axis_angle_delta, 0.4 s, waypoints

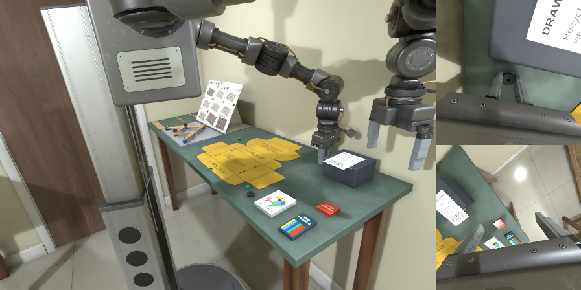R 553 -212 1000, 0 0 -100, 0 -100 0, 110. L 596 119 814, 0 0 -100, -93 -37 0, 25. Base. Camera 112 -646 1261, 8 92 -38, 99 -13 -10

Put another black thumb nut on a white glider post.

right position: 0.0 0.0 0.0
left position: -0.8 1.5 7.0; rotation: -0.03 0.07 1.00 2.8; gripper: 0.0
